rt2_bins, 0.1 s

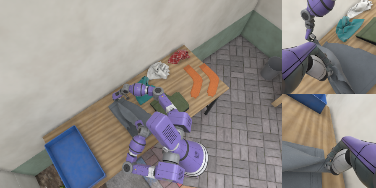R 647 -382 104, 4 -6 -100, 91 42 2, 0, tips 17 45 122, 20 60 126, 4 56 125, -12 51 122. L 352 -140 212, 1 2 -100, -61 79 1, 0, tips 16 -45 122, 21 -57 126, 5 -52 123, -12 -50 122. Base. Camera 144 354 1983, 14 -41 -90, -97 -24 -5

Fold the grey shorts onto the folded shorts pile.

0 128 128 126 133 126 127 255 128 128 128 128 128 128 128 128 128 128 128 128 122 120 123 131 125 126 255 128 128 128 128 128 128 128 128 128 128 128 128 128 128 128
